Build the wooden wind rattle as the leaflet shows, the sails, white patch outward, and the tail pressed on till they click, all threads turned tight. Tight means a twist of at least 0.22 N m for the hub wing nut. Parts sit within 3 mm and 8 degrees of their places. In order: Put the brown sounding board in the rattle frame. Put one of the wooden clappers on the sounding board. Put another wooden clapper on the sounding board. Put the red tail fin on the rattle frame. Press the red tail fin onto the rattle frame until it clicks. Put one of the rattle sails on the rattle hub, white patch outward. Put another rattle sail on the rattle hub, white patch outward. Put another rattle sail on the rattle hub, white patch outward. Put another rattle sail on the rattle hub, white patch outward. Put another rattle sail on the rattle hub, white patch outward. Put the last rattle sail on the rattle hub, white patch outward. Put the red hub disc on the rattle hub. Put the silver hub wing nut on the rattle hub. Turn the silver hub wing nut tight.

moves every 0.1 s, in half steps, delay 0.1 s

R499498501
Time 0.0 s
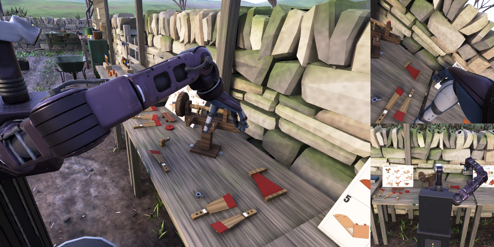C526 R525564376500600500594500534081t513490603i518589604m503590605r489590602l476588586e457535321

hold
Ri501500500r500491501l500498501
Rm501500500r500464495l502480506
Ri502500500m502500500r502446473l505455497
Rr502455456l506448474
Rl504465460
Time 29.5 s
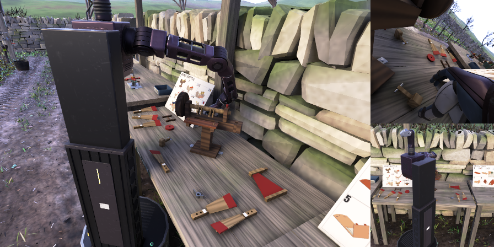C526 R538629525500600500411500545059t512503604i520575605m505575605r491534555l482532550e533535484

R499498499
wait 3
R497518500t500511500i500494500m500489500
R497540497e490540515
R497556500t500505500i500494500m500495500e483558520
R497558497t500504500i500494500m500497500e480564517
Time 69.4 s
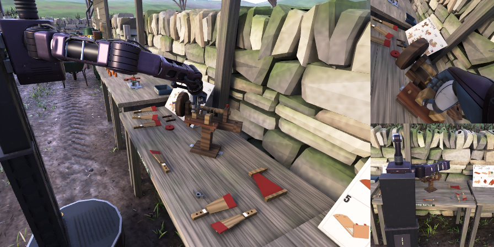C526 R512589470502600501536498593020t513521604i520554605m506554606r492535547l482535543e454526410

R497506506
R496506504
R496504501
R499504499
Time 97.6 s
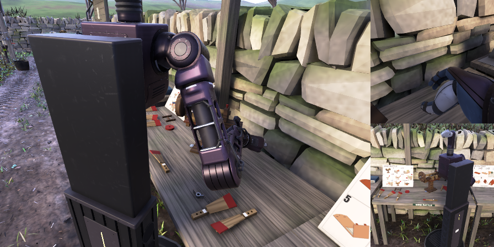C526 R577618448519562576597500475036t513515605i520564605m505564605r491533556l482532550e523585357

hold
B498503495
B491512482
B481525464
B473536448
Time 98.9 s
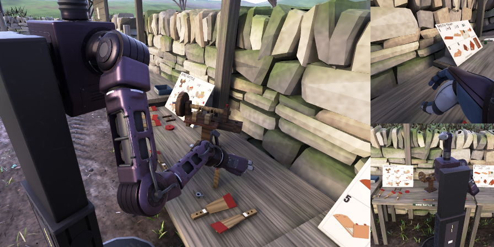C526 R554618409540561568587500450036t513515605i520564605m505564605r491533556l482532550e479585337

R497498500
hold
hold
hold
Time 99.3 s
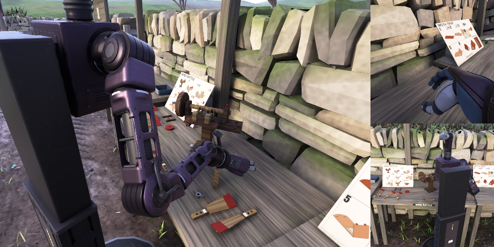C526 R555618409539562568587500450036t513515605i520564605m505564605r491533556l482532550e478585336

hold
hold
hold
hold
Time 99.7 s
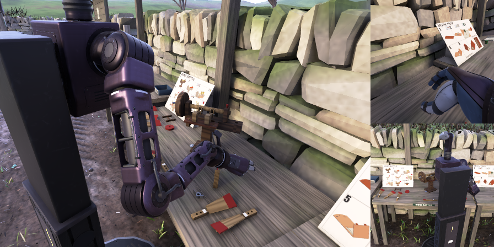C526 R555618409539562568587500450036t513515605i520564605m505564605r491533556l482532550e478585336

R490500518500494500500
R480500536500488500500
R466500560500480500500
R459500576500474500500e515506516
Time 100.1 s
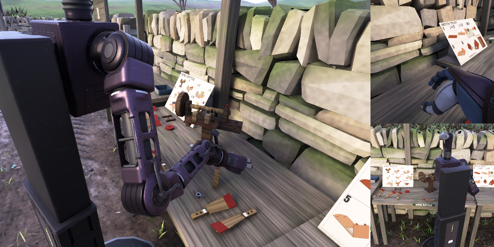C526 R551618415534562571590500456036t513515605i520564605m505564605r491533556l482532550e479586338

R455498585500470500500e521506519
R453498584500470500500e522506523
R458500574500474500500e519506523
R465500562500478500500
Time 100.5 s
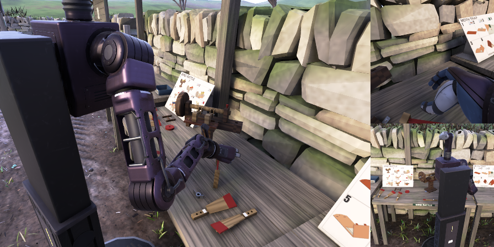C526 R542618431521562576597500474036t513515605i520564605m505564605r491533556l482532550e482588342

R475500543500484500500
R484500529500490500500
R491500517500494500500
R494500511
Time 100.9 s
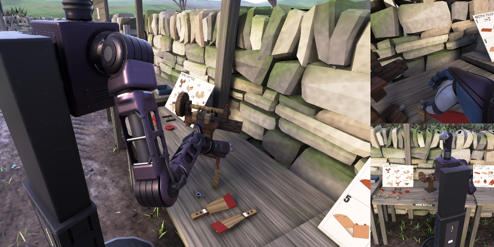C526 R538618437515562577598500482036t513515605i520564605m505564605r491533556l482532550e484588345

hold
R497500503
hold
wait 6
R500518508
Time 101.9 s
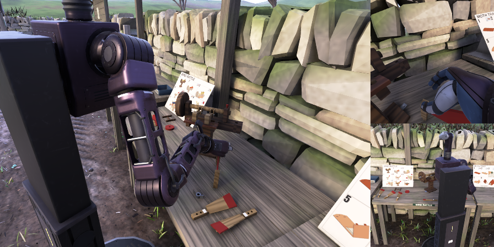C526 R538618438514562578598500482036t513515605i520564605m505564605r491533556l482532550e484589345

R500536517
R500550525500502500500
R502550528
R502546526e494512534
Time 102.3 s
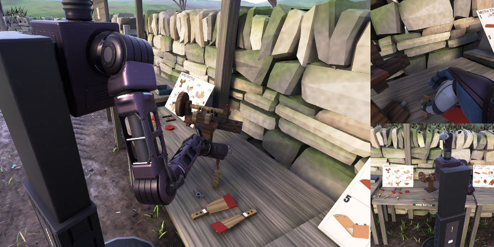C526 R538625441515561578598500482036t513515605i520564605m505564605r491533556l482532550e480592352

R501536518e500508525
R498528510e497506514
Rl500500501e497502506
hold
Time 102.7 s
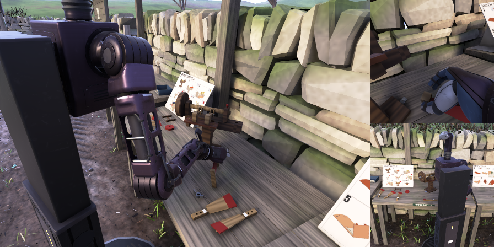C526 R538630444515562577598499482037t513514605i520564605m505564605r492533555l483533548e481592354

hold
hold
R500488494
R497468486503500500500l498499503
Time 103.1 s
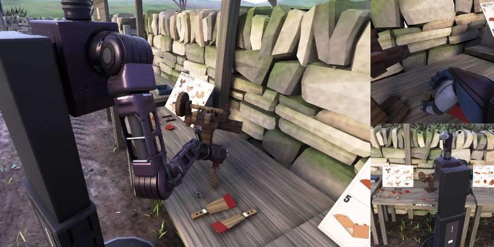C526 R538630444514563577598500482037t513514605i520564605m505564605r492533556l483533549e481592354

R499450479l498500503
R493444476l500500501
R495452480
R495468486l501500499
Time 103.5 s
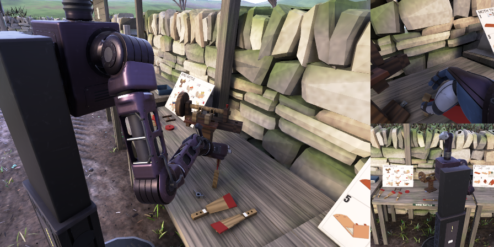C526 R537621439514562577598500482037t513515605i520564605m505564605r491533556l482533551e482590347

R497482494
R499490499
hold
R500498500
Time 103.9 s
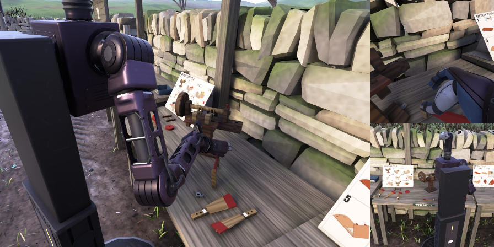C526 R537618438514561578598500482037t513515605i520564605m505564605r491533556l482533550e483589346

hold
hold
hold
hold
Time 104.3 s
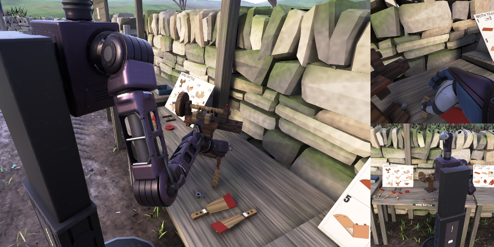C526 R537618438514561578598500482037t513515605i520564605m505564605r491533556l482533550e483589346

hold
hold
hold
hold
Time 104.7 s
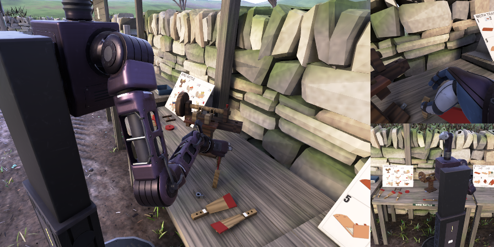C526 R537618438514561578598500482037t513515605i520564605m505564605r491533556l482533550e483589346

hold
hold
hold
hold
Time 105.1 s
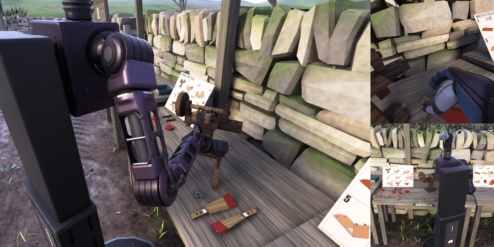C526 R537618438514561578598500482037t513515605i520564605m505564605r491533556l482533550e483589346

hold
hold
hold
R500518508500504500500
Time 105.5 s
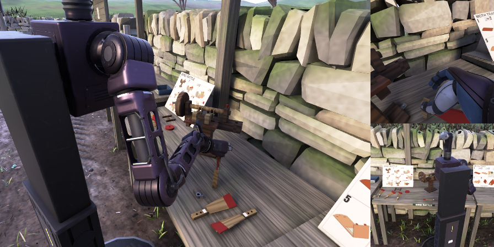C526 R537618438514561578598500482037t513515605i520564605m505564605r491533556l482533550e483589346

R501538518500506500500
R504552527500506500500e484520541
R505552528499504499500e488516542
R504546524e491514537
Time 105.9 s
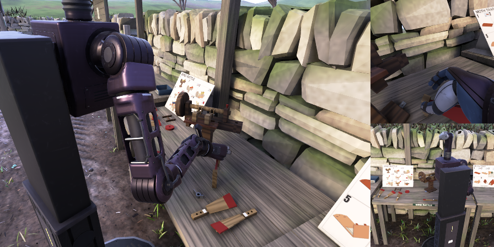C526 R538625441517561577598500479037t513515605i520564605m505564605r491533556l482533550e480591351

R501536518500502500500e492510530
R500528511
hold
hold
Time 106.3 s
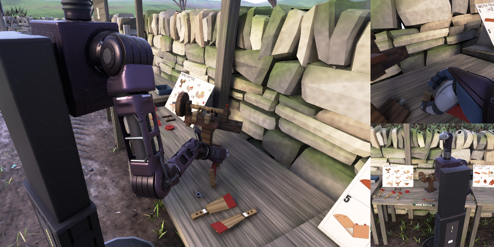C526 R538631444518562577597500477037t513514605i520564605m505564605r492533555l483533548e479593356

hold
hold
R499488493l498499503
R496470484
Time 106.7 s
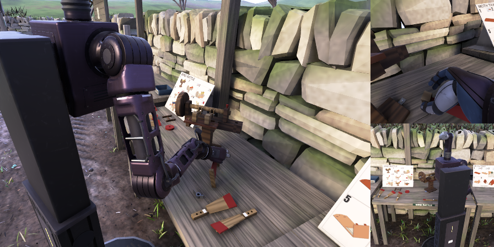C526 R538630444517562576597500477037t513514605i520564605m505564605r492533556l483533549e479593356

R495450477l498500503
R493444476l500501500
R492454480
R495468486
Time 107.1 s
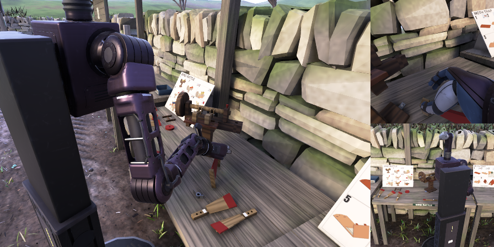C526 R538621439518562577597500477037t513515605i520564605m505564605r491533556l482533551e480591349

R497482494
R500490497
hold
hold
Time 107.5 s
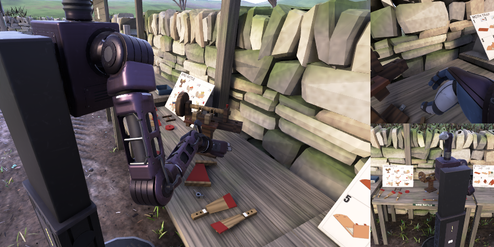C526 R537618438518561577597500477037t513515605i520564605m505564605r491533556l482533550e480590348

R499498501
hold
hold
hold
R496504504494496497500t500503499m500499500
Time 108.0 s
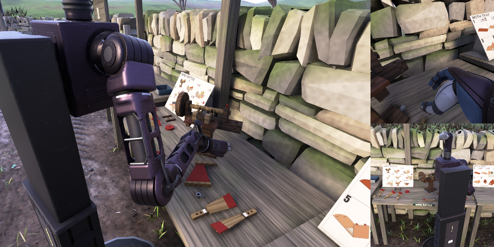C526 R537618438518561577597500477037t513515605i520564605m505564605r491533556l482533550e480590347

R494508508489490494500t501510498i499496500m500496499r500501499l501500499e521494496
R491512514483482491500t500503500i500499500m500499500r500501500l501500500
R488516517478476488500t500510499i500495500m500495499r500500498l501500498
R487518521475474488500t500500501i500499500m500499500r500500501l500499500
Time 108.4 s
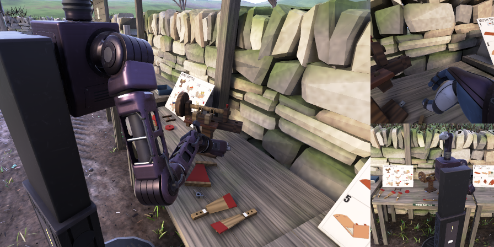C526 R536621440514568572599493488028t513521604i520562605m505561605r492534555l482533550e485589347

R486520520473474487500t500509498i500495499m500495499r500500499l500500499
R486520520473472487500t500494501i500501501m500501501r500500501l500500501
R484520518473470484500i500501501m500502501
R486518517473470484500
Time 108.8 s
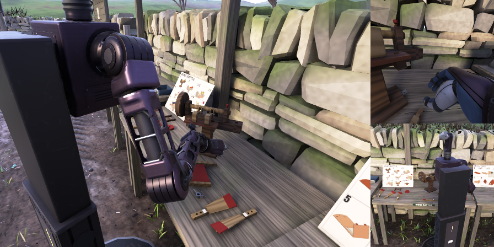C526 R533624443509578562599484506023t513523604i520560605m505559605r492534555l482533550e490588348

R484520515475472483500
R487518513476472484500
R487516510476470484500
R490514507476472484500e540482504
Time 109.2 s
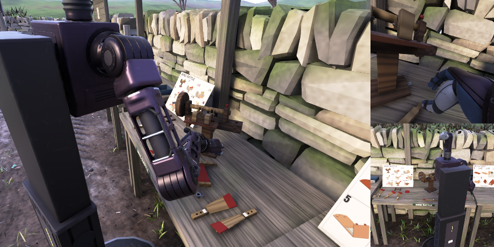C526 R530629445508587549592475531030t513518605i520561606m505561605r492534555l482533550e497586350

R491512508476472484500
R493512507476472481500
R493512507476470481500
R493512507476470481500
